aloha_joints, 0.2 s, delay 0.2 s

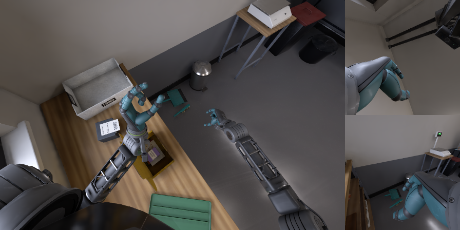R joints 36 33 -66 84 44 -31 48, 544 -42 141, -10 48 -87, 98 20 -1, 44, tips 15 6 125, 15 87 126, 6 44 74, -10 40 66. L joints -31 5 -16 138 9 46 32, 346 147 595, 71 -46 54, 12 -67 -73, 25, tips 15 -19 124, 16 -75 126, 6 -44 74, -10 -40 66. Torso joints 758. Base. Head 26 69. Camera 210 24 896, 33 16 -93, 43 -90 0
[-0.542, 0.088, -0.279, 2.400, 0.150, 0.809, 0.558, 0.26, 0.015, -0.019, 0.124, 0.016, -0.075, 0.126, 0.006, -0.044, 0.074, -0.010, -0.040, 0.066, 0.627, 0.575, -1.157, 1.473, 0.773, -0.539, 0.829, 0.46, 0.015, 0.006, 0.125, 0.015, 0.087, 0.126, 0.006, 0.044, 0.074, -0.010, 0.040, 0.066, 0.758, 0.000, 0.000, 0.000, 0.448, 1.201]

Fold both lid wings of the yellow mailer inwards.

[-0.535, 0.160, -0.244, 2.400, 0.171, 0.850, 0.552, 0.25, 0.015, -0.020, 0.125, 0.015, -0.074, 0.125, 0.006, -0.044, 0.074, -0.010, -0.040, 0.066, 0.583, 0.588, -1.147, 1.495, 0.731, -0.463, 0.827, 0.31, 0.015, 0.017, 0.125, 0.015, 0.077, 0.126, 0.006, 0.043, 0.073, -0.010, 0.041, 0.065, 0.758, 0.000, 0.000, 0.000, 0.448, 1.201]
